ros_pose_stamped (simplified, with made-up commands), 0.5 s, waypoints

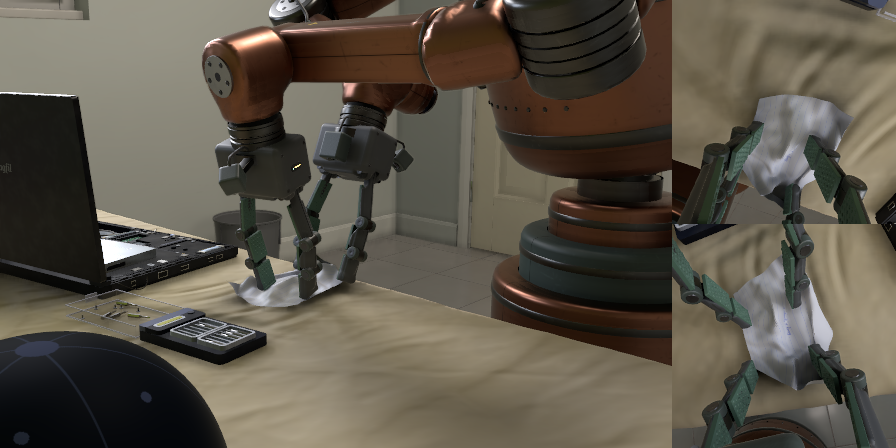R 497 96 549, 32 23 -92, 58 -82 0, 69. L 559 145 545, -19 -17 -97, 68 -74 0, 65. Camera 713 1048 815, -23 -95 -22, -97 24 0
right_pose: {position: {x: 0.4969, y: 0.0962, z: 0.5485}, orientation: {x: -0.934, y: -0.297, z: -0.190, w: 0.061}}
right_gripper: {position: 0.0690}
left_pose: {position: {x: 0.5591, y: 0.1447, z: 0.5448}, orientation: {x: 0.924, y: 0.361, z: -0.119, w: 0.046}}
left_gripper: {position: 0.0649}

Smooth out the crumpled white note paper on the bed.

right_pose: {position: {x: 0.4673, y: 0.0678, z: 0.5938}, orientation: {x: -0.929, y: -0.324, z: -0.167, w: 0.059}}
left_pose: {position: {x: 0.5576, y: 0.1397, z: 0.5922}, orientation: {x: 0.940, y: 0.330, z: -0.083, w: 0.030}}
left_gripper: {position: 0.0676}
